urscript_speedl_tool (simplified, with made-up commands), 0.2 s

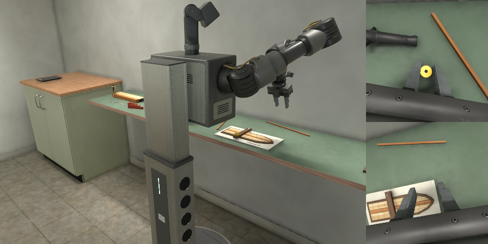R 487 447 1445, 27 92 28, 72 0 -69, 42. L 179 632 1845, 60 76 26, 40 0 -92, 23. Base. Camera 651, -1 34 94, 100 4 0

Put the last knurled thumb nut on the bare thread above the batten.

right: speedl(in_tool([0.000, 0.000, 0.000, 0.00, 0.00, 0.00]), a=5)
right: rq_move(157)
left: speedl(in_tool([0.062, -0.001, -0.071, 0.00, 0.00, 0.00]), a=5)
left: rq_move(213)
set_base([0.000, 0.000, 0.00])
